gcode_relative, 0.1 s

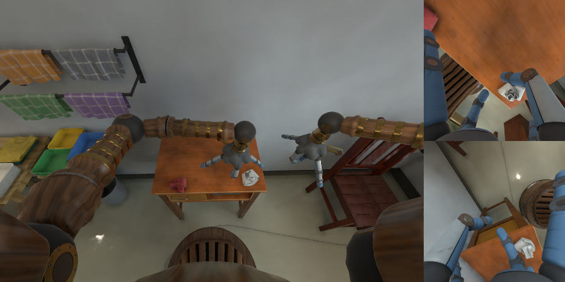R 513 -449 117, 0 0 -100, -32 95 0, 20, tips 0 -20 179, 145 0 158, 0 20 179, -146 0 157. L 478 -107 110, 0 8 -100, 100 3 0, 45, tips 0 32 179, 144 0 159, 0 -32 179, -146 0 157. Base. Head 0 55. Camera 102 -13 862, 58 1 -81, 0 -100 -1

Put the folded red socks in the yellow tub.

T1 G91 G1 X0.0 Y0.0 Z0.0 A0.0 B0.0 C0.0 S20.5
T2 G91 G1 X0.3 Y16.4 Z0.3 A-0.5 B-0.1 C-0.2 S45.0
